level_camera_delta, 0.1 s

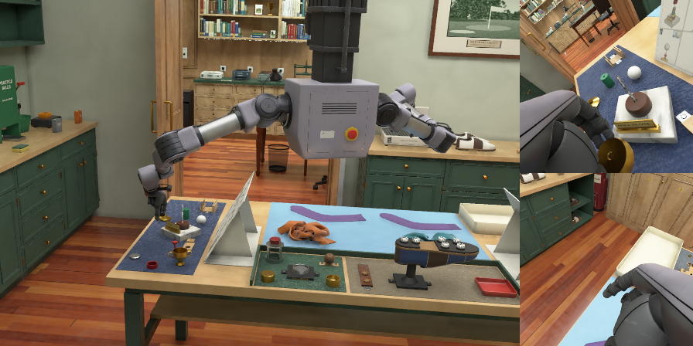R 688 481 2451, -33 88 34, 94 30 15, 63, tips 15 -7 124, 25 99 126, 5 44 74, -11 40 66, -27 38 59. L -386 781 2062, -1 100 0, -9 0 -100, 40, tips 15 -15 124, 23 -71 125, 5 -69 125, -12 -42 56, -27 -39 52. Base. Camera 906, 1 27 96, 100 -3 0

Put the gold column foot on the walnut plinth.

R500500500500500500499t500500500i500500500m500500500r500500500l500500500 L533475542501500500485t501481497i499510498m500509497r500500500l500500500 B500500500
